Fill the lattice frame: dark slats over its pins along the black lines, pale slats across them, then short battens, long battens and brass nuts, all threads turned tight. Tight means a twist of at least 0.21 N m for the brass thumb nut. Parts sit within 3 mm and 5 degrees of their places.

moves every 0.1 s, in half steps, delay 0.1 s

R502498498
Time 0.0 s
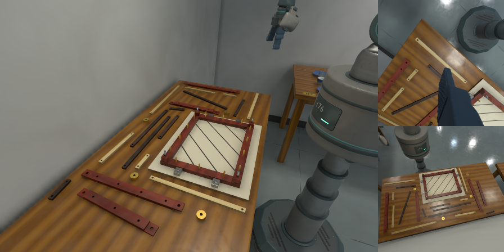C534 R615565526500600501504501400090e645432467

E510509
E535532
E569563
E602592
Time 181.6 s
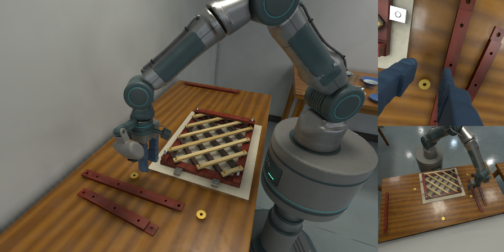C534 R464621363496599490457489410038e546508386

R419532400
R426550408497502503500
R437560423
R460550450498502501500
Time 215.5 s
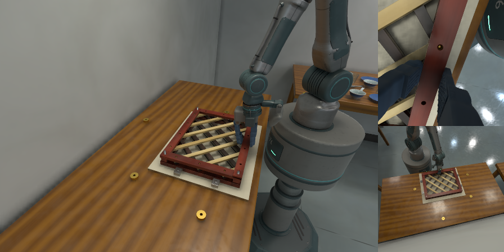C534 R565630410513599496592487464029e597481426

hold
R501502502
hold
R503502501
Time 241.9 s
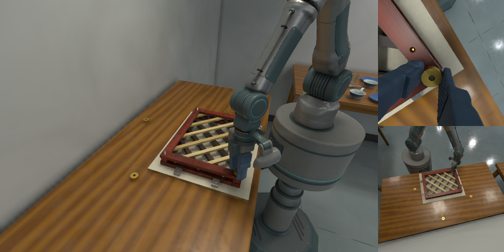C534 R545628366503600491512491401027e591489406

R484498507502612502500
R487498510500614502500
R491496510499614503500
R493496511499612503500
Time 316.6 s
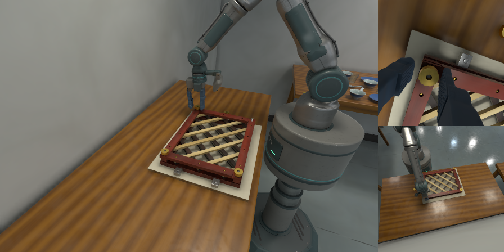C534 R520626478510599499599490488041e576494458

R496496516500386502500
R493496515500390502500
R492496510502410501500
R492498502502434501500
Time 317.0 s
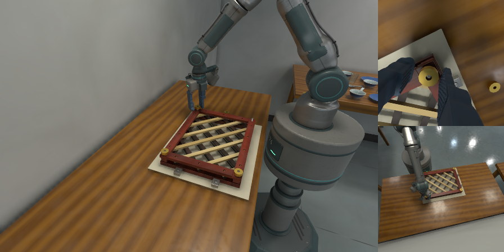C534 R519626482508600506579490560041e576494457

R496498499500464500500
R500498500500486500500
hold
hold
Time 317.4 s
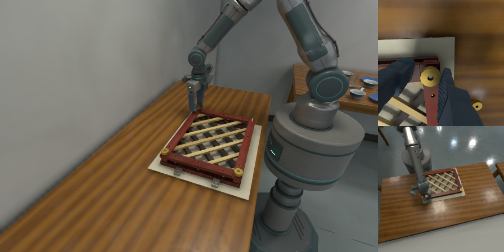C534 R518626482507599508564490576041e576494457

hold
R502498496500500500476
R501498494500504500500
R502498493500522500500
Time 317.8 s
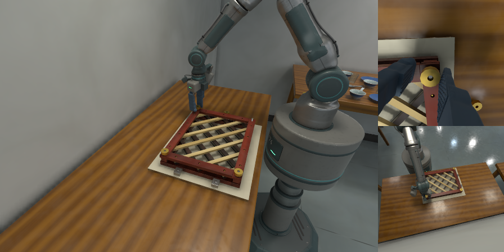C534 R518626482507599508564490576031e576494457

R505496493501546502500
R508496491501576502500
R508496488500598500500
R505496486500610500500
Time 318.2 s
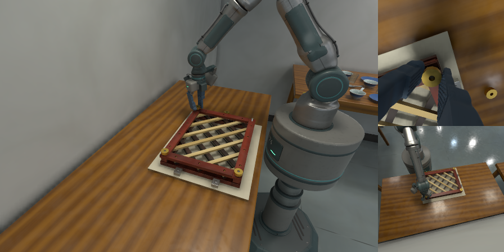C534 R518627480509599504592490538027e576495457

R505496485500612500500
R502496484500614500500
R499496484500614500500
R496496487500614500500
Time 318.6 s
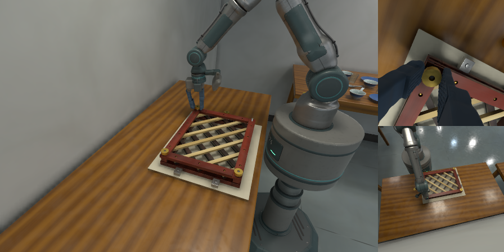C534 R519627478509600497595490471027e576495458

R493496488500612500500
R491496489500612500500
R489496491500614500500
R487496493500614500500
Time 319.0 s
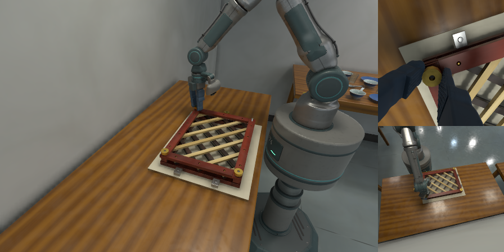C534 R517627476505600492548490413026e576495459

R486496496500612500500
R488496499500612500500
R488496502500612500500
R488496504500614500500
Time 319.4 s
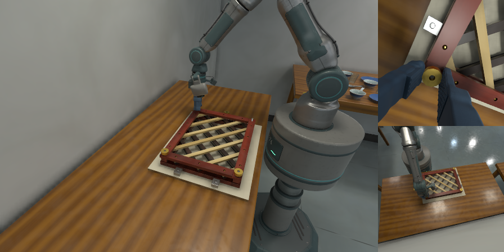C534 R514627475497599490462490408026e577494459

R489496506502614499500
R492496510502612499500
R494496511501612501500
R496496512502612501500
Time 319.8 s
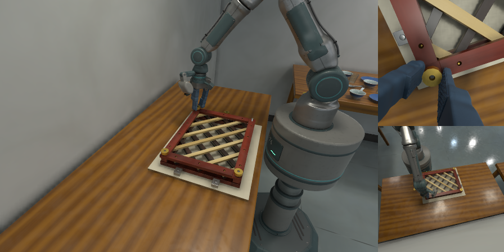C534 R512627477492600495413490453026e578493459

R499496513502614501500
R501496513500614500500
R504496512500614500500
R506496511502612500500
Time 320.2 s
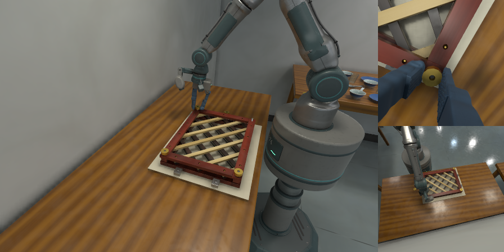C534 R512627480491600503408490538026e578493457

R508496510502612499500
R510496508502614499500
R511496506501610501500
R509496504502592501500
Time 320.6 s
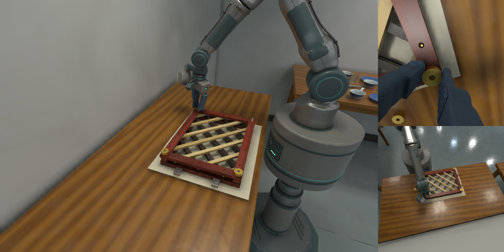C534 R513627482495600509452490587026e578493457

R508496502502568501500
R504496501500538500500
R502496500500516500500
hold
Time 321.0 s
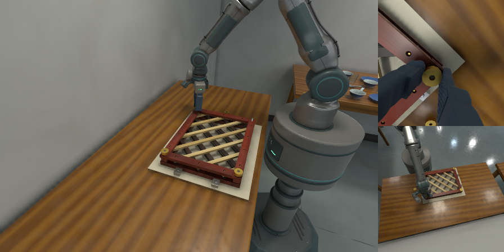C534 R515627482499600510491490599026e577493456

hold
R500496504500500500515
R499496506500496500500
R497498506500478500500
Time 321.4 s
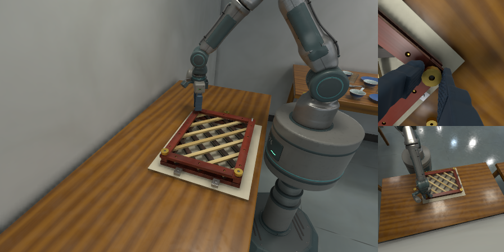C534 R514626483499600510491490599041e577493457

R496498502500454500500
R490498496500424500500
R487496493500400500500
R488498486499390502500
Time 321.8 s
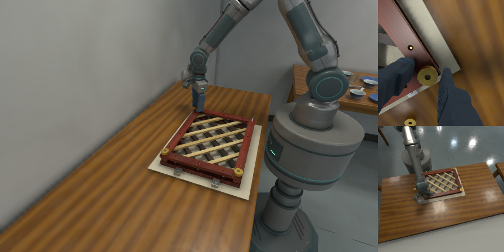C534 R513627483496600509455490589041e577493457

R490498483499388502500
R493498482499386501500
R495498482500386500500
R500498480501386502500
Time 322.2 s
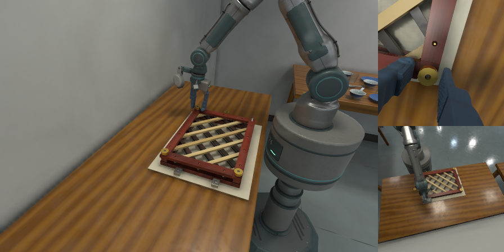C534 R510627480491600503406490531041e578493458

R504498479500386502500
R508496480498386500500
R510496482498388500500
R513498484498388499500
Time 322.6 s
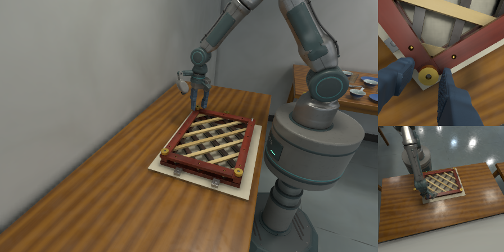C534 R511627477491600496411490455041e578493458

R516498487500386500500
R518498490500386500500
R519496492498386501500
R520496496498388501500
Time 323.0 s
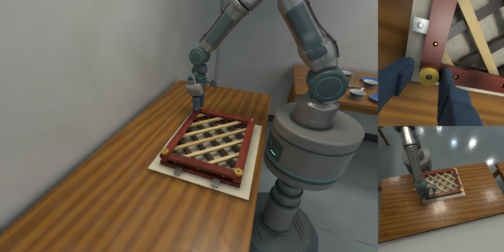C534 R514627474498600490478490403041e577494459

R520496500500388500500
R520498502500386500500
R519498506500386500500
R518498510500386500500
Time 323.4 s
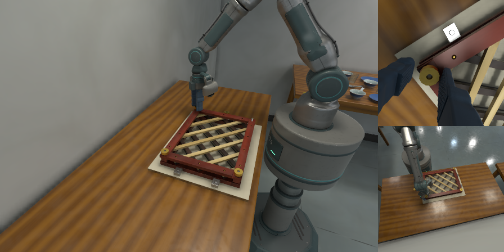C534 R518627475505599491553490416041e576494459

R515498513500388500500
R511498514500388500500
R508498516500388500500
R504496516500386500500
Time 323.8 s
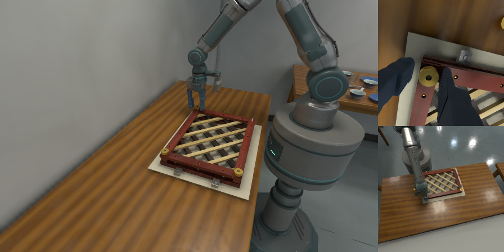C534 R520627478510599497594490469041e576495458

R501496516500386500500
R496496516500388502500
R493498515502392502500
R492498510502410501500
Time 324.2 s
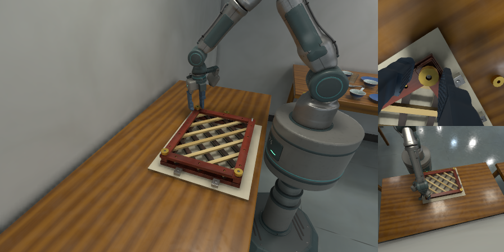C534 R519627482508600505585490552041e576494458

R492498502500432500500
R496498499500462500500
hold
hold
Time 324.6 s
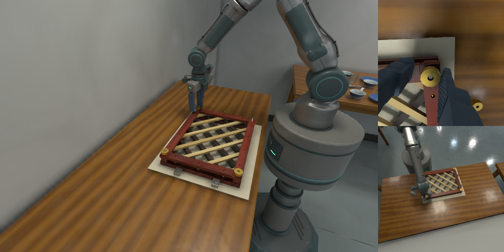C534 R518627482507599508563490577041e576494457

hold
R500496497500502500476
R499496496500504500500
R501498494500522500500
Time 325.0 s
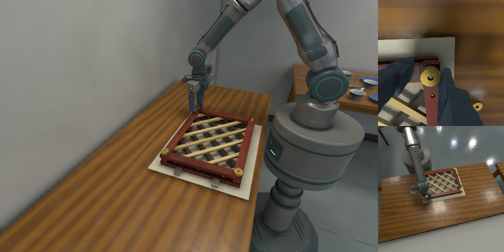C534 R517626482507599508564490576041e576494457

R505498493500546500500
R508498491500576500500
R510498487501598501500
R508498486502610501500
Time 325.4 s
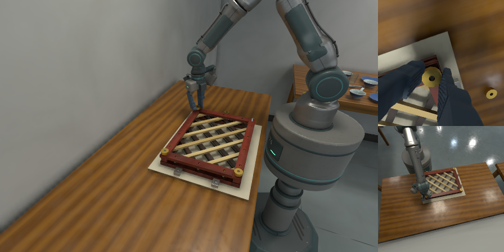C534 R518627481509599505588490547026e575495457

R505498485500614500500
R502498484500614500500
R499498484500612500500
R495498485500612500500
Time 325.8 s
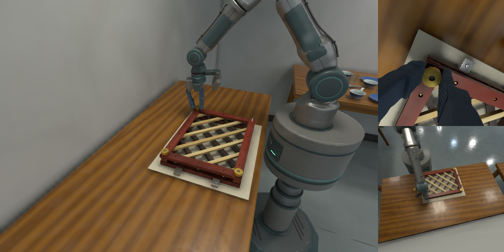C534 R519627478509600497592490462026e575495458

R493498486500612500500
R490498487500614500500
R488498490500614500500
R486498492500612500500
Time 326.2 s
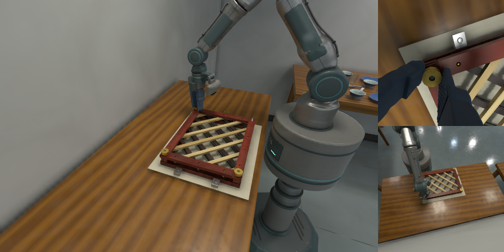C534 R517627476504600491538490408026e576495459

R485498495500612500500
R484498498500612500500
R484498501502612500500
R485498505502612502500
